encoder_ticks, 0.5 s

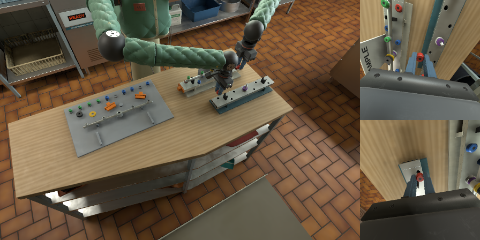R joints 96 4 -101 85 97 -80 -19, 746 234 111, -1 -1 -100, -99 -15 1, 18. L joints 113 66 -112 117 98 -85 -33, 672 379 191, -1 -1 -100, 99 15 -1, 18. Torso joints 631. Base. Camera 1358 -245 938, -50 22 -84, 33 94 5
3141,2098,898,3017,3148,1136,1831,18,3334,2801,773,3378,3161,1081,1676,18,631,0,0,2048

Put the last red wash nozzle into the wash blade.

3140,2088,899,3001,3148,1138,1826,0,3324,2856,739,3272,3132,1094,1518,0,629,0,0,2048
